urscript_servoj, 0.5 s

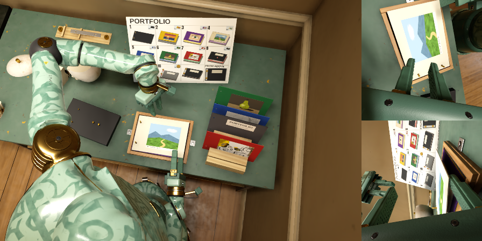R joints -1 5 -51 76 -9 24 72, 321 126 855, 61 79 1, 18 -13 -97, 85. L joints 62 74 -80 115 -109 81 -59, 344 296 965, -12 -34 -93, -94 -26 21, 24. Torso joints 414. Base. Camera 212 -58 2019, 17 24 -96, 82 -58 0
servoj([-0.0223, 0.0802, -0.8960, 1.3335, -0.1524, 0.4223, 1.2594]) # right
rq_move(58) # right
servoj([1.0886, 1.2870, -1.3886, 2.0097, -1.9031, 1.4132, -1.0375]) # left
rq_move(199) # left
set_torso([0.414])
set_base([0.000, 0.000, 0.0000])

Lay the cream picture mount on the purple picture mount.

servoj([-0.0677, 0.1393, -0.8919, 1.3843, -0.1580, 0.4692, 1.2434]) # right
servoj([1.1923, 0.9827, -1.3701, 1.6950, -1.9015, 1.4388, -0.8576]) # left
set_torso([0.415])
